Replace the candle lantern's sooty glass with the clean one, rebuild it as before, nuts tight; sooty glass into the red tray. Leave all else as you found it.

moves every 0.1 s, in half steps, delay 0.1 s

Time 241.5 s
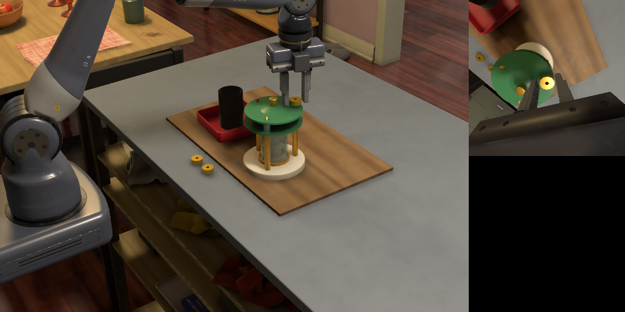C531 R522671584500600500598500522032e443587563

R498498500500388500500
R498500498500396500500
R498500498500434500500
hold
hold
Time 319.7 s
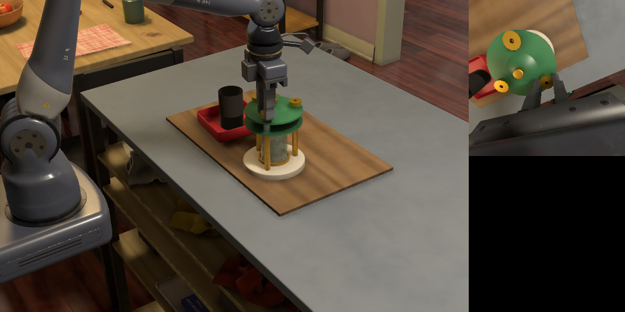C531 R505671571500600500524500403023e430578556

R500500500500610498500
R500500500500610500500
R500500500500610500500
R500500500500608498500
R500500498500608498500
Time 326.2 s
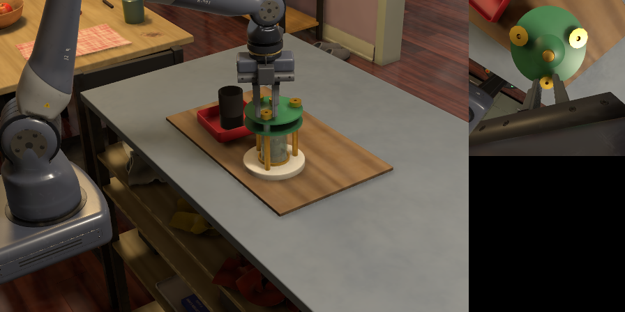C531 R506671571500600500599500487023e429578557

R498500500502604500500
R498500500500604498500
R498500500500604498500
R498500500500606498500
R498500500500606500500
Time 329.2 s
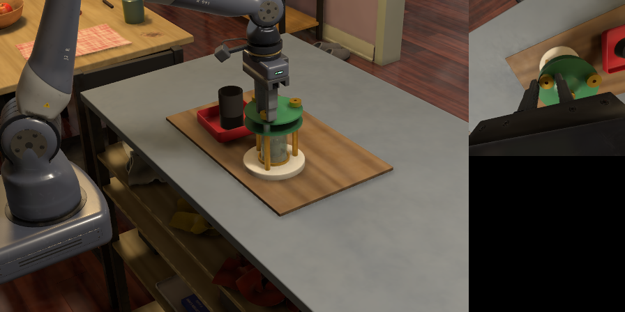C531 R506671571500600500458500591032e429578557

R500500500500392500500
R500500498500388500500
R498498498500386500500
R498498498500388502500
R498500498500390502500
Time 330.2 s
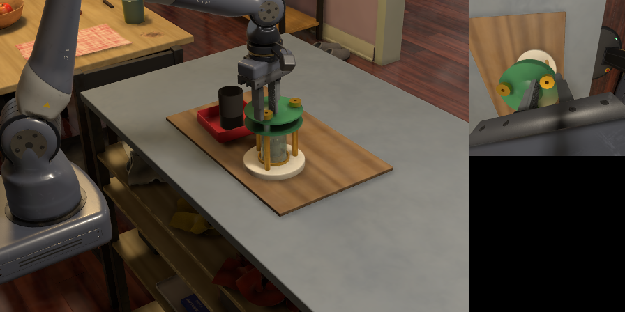C531 R505671571500600500436500423032e430578557

R500500498500388500500
R498500500500390500500
R498500500500388502500
R500498498500388502500
R500500498500388500500
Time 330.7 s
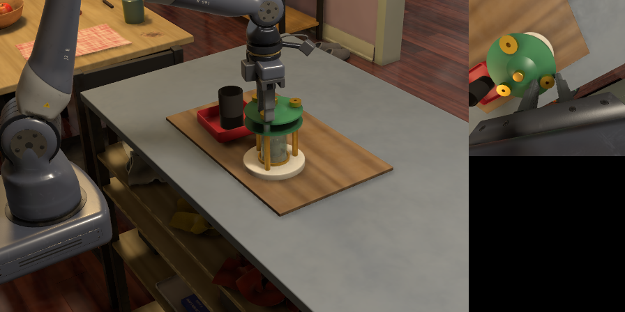C531 R505671571500600500534500406032e429578557

R498500498500388500500
R498498500500388500500
R500498500500388500500
R500498500500388500500
R500500498500388500500
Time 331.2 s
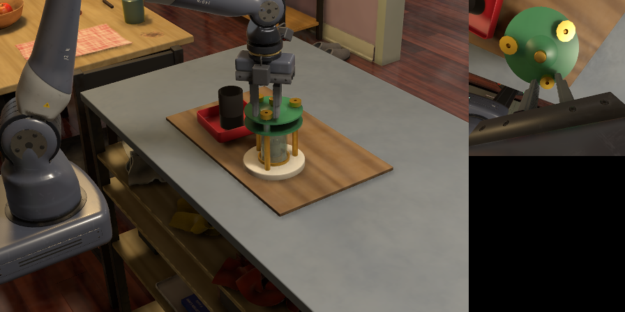C531 R505671571500600500598500483032e429578557

R498500498500388500500
R498500498500390500500
R498498500500390500500
R500498500500396500500
R500498500500434500500
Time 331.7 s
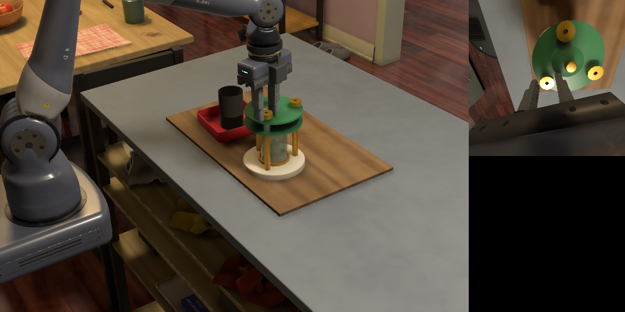C531 R505671571500600500564500576032e429578556

hold
hold
R498500498500500500500
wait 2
R500498500500500500468
hold
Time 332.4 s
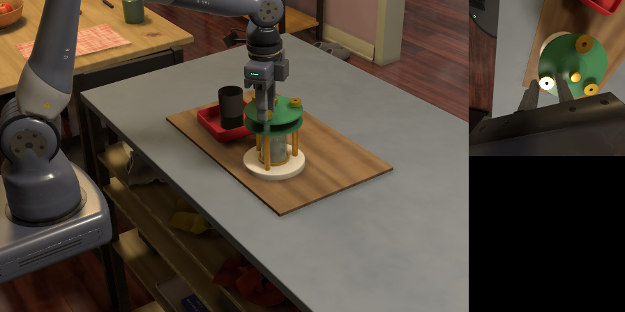C531 R505671571500600500539500592032e429578557

hold
hold
R500500500500508500500
R500500500500548500500
R500500500500588500500
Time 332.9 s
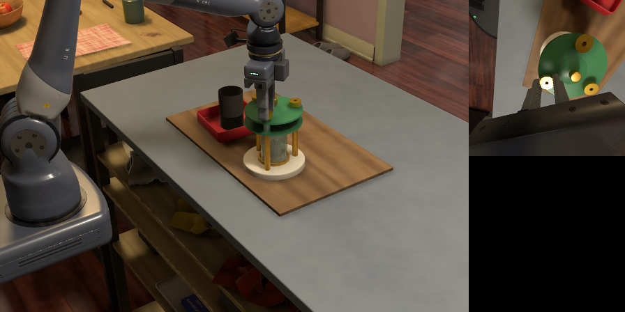C531 R505671571500600500540500592023e429578557

R500500500500606498500
R500500500500612498500
R500500500500612500500
R498500500500612500500
R498500500500612498500
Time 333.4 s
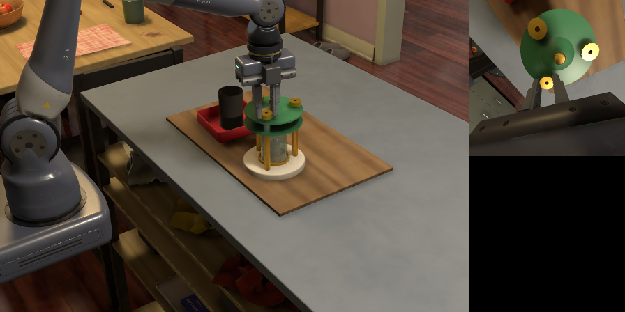C531 R506671571500600500598500520023e430578557

R498500500500612498500
R498500500500612498500
R498500500500612500500
R498500500500612498500
R498500500500612498500
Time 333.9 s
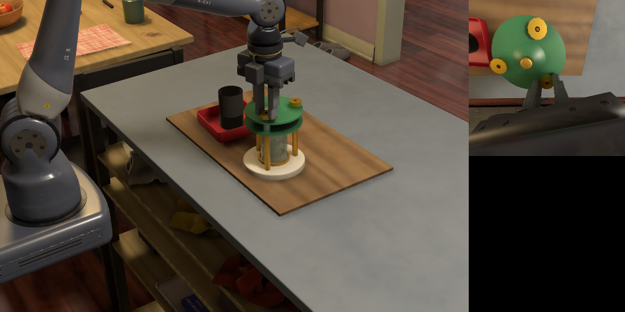C531 R506671571500600500566500425023e430579557

R498500500500612498500
R498500500502612500500
R498500500502612500500
R498500500500612498500
R498500500500612498500
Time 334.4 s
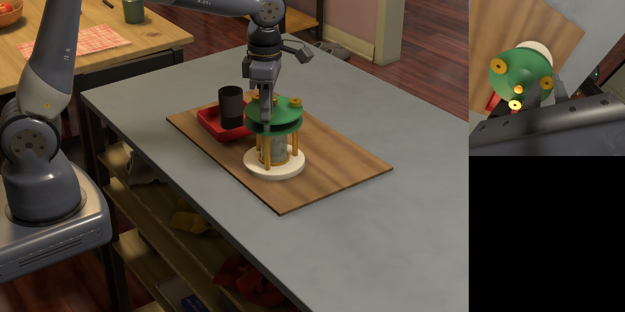C531 R506671571500600500478500402023e430579557

R498500500502614498500
R498500500502612500500
R498500500502612500500
R498500500500612498500
R498500500500612498500
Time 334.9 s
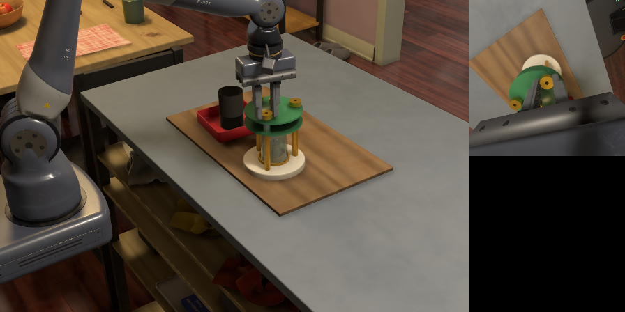C531 R506671571500600500402500480023e430578557

R498500500500612498500
R498500500502612498500
R498500500502612498500
R500500500500604498500
R500500500500566500500
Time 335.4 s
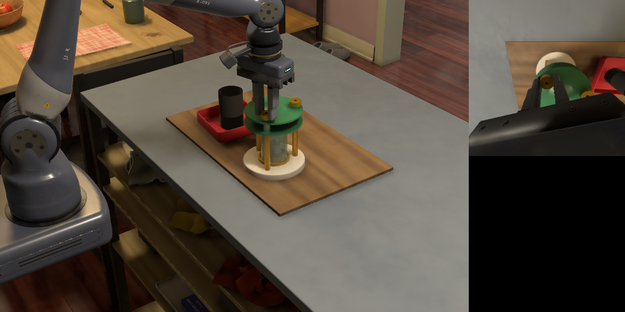C531 R505671571500600500426500568023e429578556

hold
hold
R500500500500500500500
hold
R500500500500500500510
R500500500500500500509
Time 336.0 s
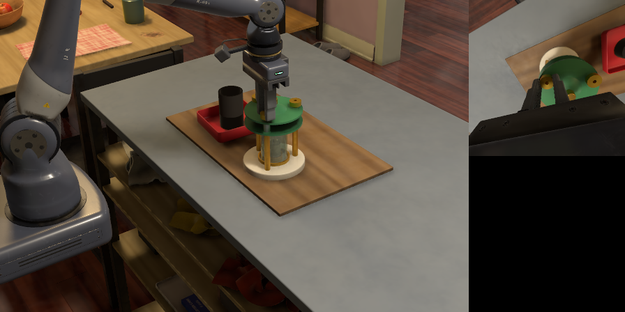C531 R505671571500600500458500591023e430578557

hold
hold
R498498500500492500500
R498498500500454500500
R498500498500412500500
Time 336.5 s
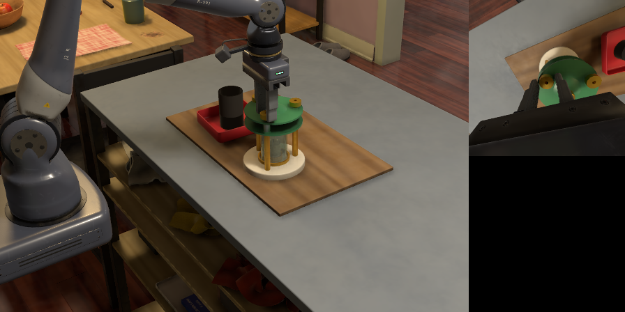C531 R506672571500600500456500590032e430579557

R498500498500392500500
R500498498500388500500
R500498500500388500500
R500500500500388502500
R498500498500388502500
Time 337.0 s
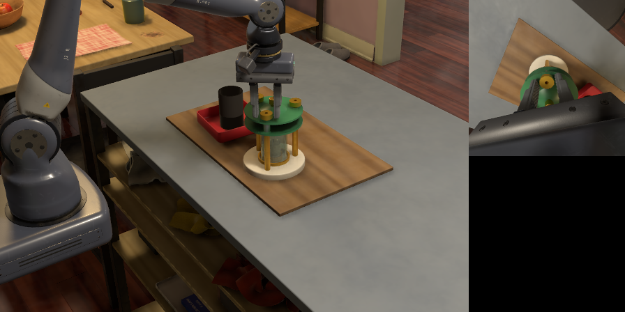C531 R506671571500600500400500507032e429578557

R498500498500388500500
R498498498500388500500
R500498500500388500500
R500500500500388500500
R498500498500390502500
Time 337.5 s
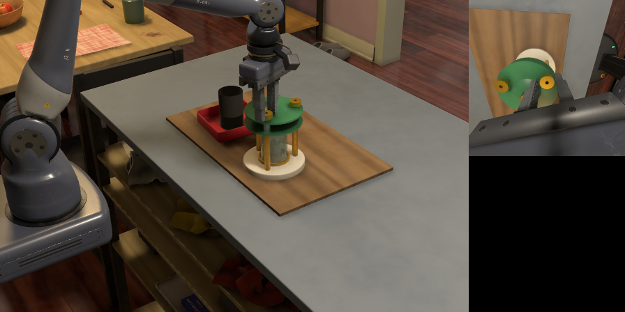C531 R506671571500600500444500417032e429578557

R498498498500388502500
R500498500500388500500
R500500500500388500500
R498500498500390500500
R498498498500388500500
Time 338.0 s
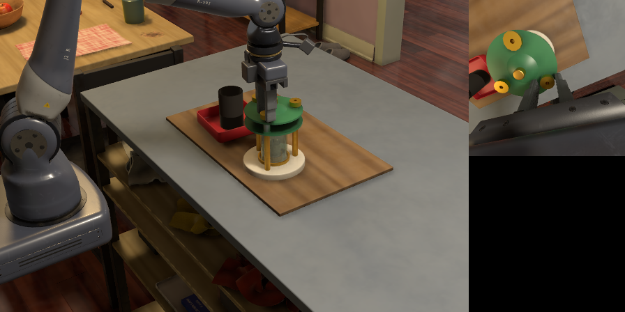C531 R506672571500600500543500410032e430579557

R500498498500386500500
R500500500500388500500
R500500500500390500500
R498498500498390500500
R498498498498388500500
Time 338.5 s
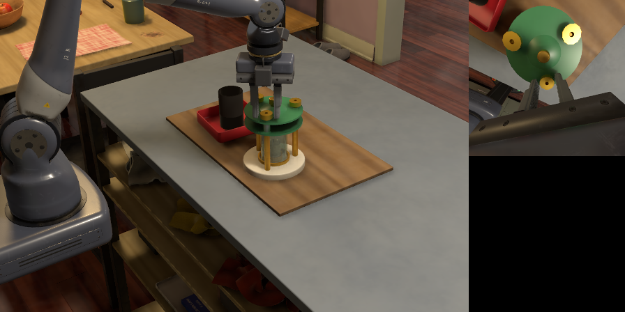C531 R506672571500600500600500493032e430578557

R498500498500388500500
R500500498500388502500
R500498500500388502500
R500498500500396500500
R498500498500436500500
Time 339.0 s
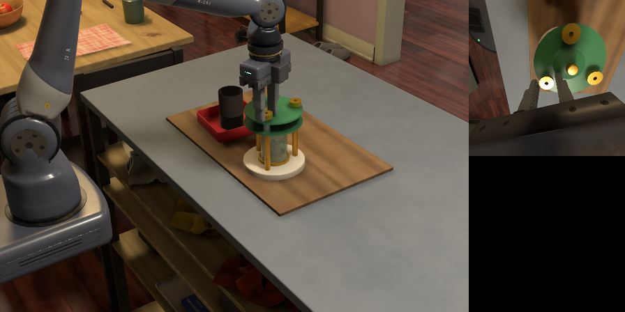C531 R506671571500600500556500583032e430579557

R498500498500476500500
hold
hold
R500498500500502500468
hold
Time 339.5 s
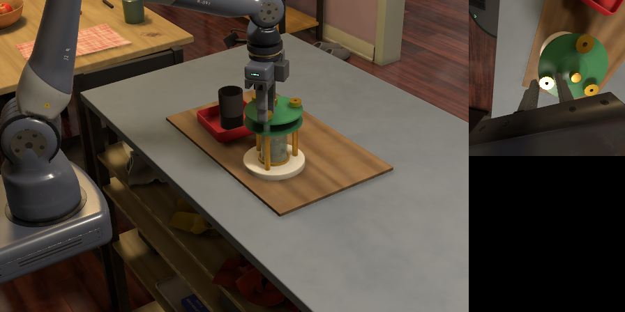C531 R505672571500600500539500592032e430578557

hold
R498500500
R498500500500506500500
R498500500500542500500
R498500500500582498500
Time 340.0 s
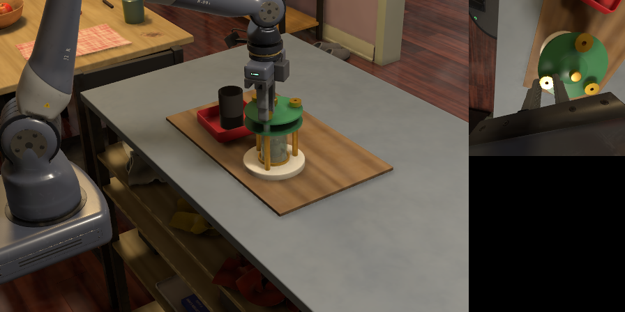C531 R506671571500600500545500590023e430579557

R498500500500602498500
R498500500500604498500
R498500500502602500500
R498500500502604500500
R498500500500606500500
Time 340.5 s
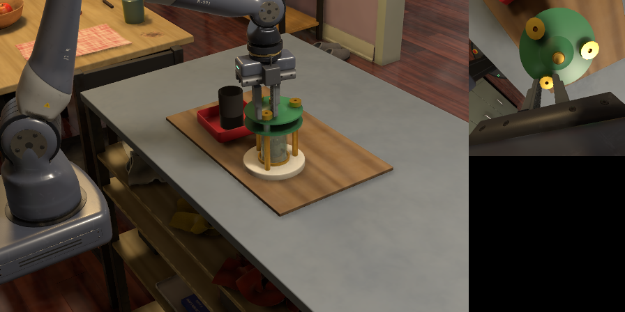C531 R506672571500600500598500517023e430578557

R498500500500604498500
R498500500500602498500
R498500500500604498500
R498498500500604500500
R498498500500604498500
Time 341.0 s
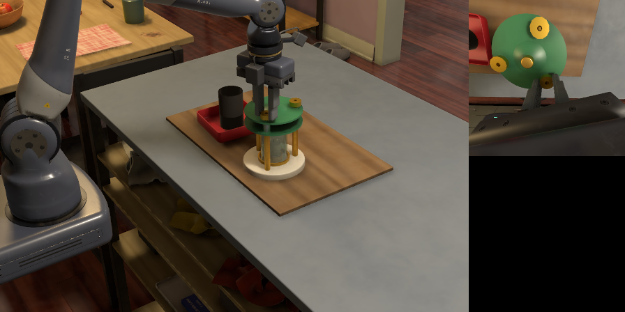C531 R506672571500600500570500428023e430579557

R498498500500604498500
R498498500500604498500
R498498500500604500500
R498498500500604500500
R498498500500604498500
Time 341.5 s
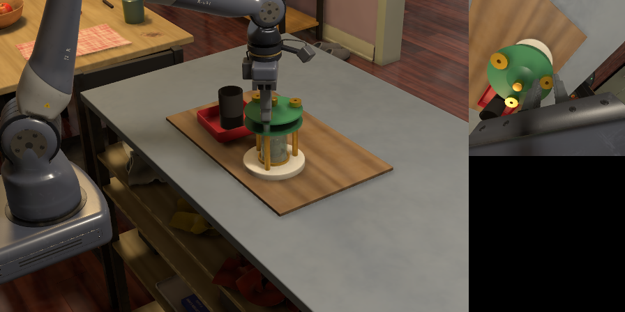C531 R506672571499600500480500402023e430579557

R498498500500604498500
R498498500500604498500
R498498500502604498500
R498498500502604498500
R498498500502604500500
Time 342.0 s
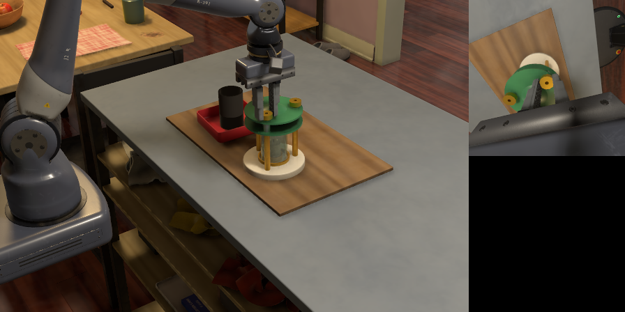C531 R506672571500600500412500453023e430578557

R498498500500604500500
R498498500500604498500
R498498500500604498500
R498498500500606498500
R498498500500604498500
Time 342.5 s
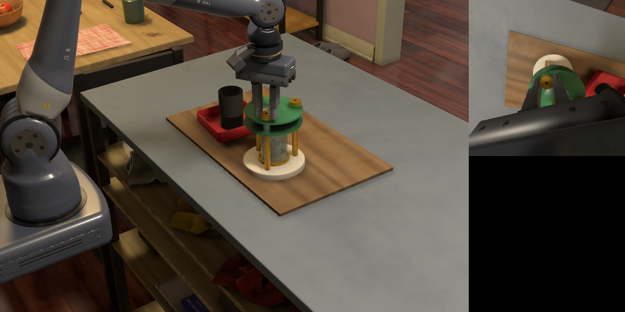C531 R506672571500600500417500555023e430578557

R498498500500596498500
R498498500500560498500
hold
R498498500500504500500
R498498500500500500500
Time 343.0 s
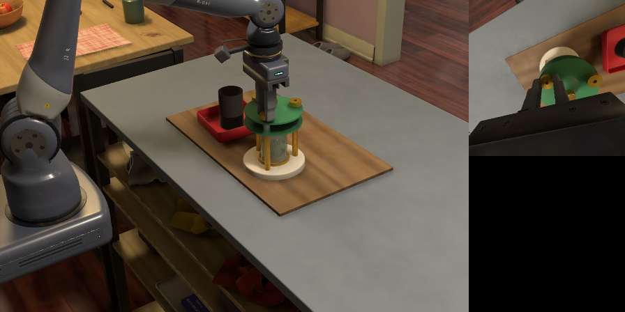C531 R506672571500600500459500591023e429578557

R498498500500498500510
R498498500500498500509
hold
hold
R500498498500492500500
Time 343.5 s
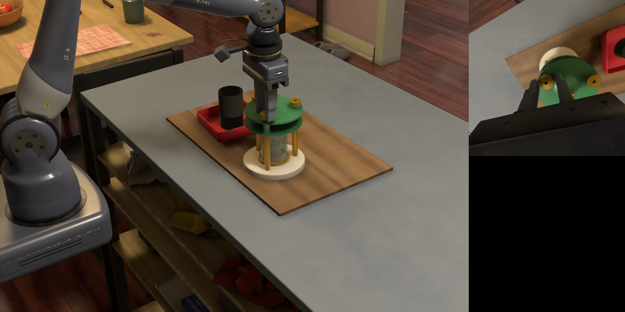C531 R505672571500600500459500591032e429578557

R500500498500454500500
R500500498500412500500
R500500500500392500500
R498498500500390500500
R498498500500390502500
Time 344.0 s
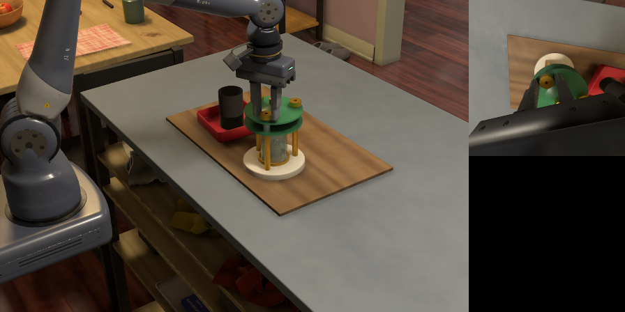C531 R506672571500600500412500547032e429578557

R498498498500388502500
R500500498500388500500
R500500498500388500500
R498500500500386500500
R498498500500388502500
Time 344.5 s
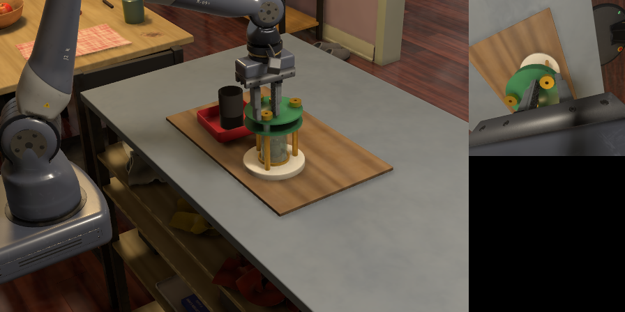C531 R506672571500600500415500447032e430578557

R500498498500388502500
R500500498500388500500
R498500498500390500500
R498498500500390500500
R500498500500388500500
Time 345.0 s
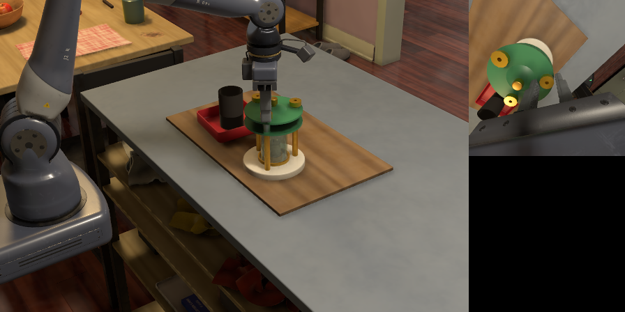C531 R505672571500600500503500400032e430578557

R500498500500386500500
R500500498500386500500
R498500498500388500500
R498500498498388500500
R498498500498388500500
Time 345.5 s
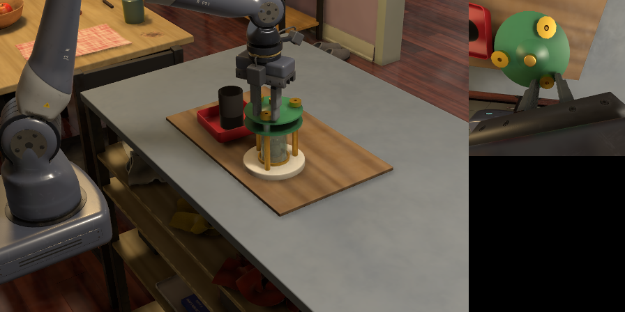C531 R505672571500600500583500444032e429578556

R500498500500390502500
R500498498500390502500
R500500498500388500500
R498500500500388500500
R498500500500388500500
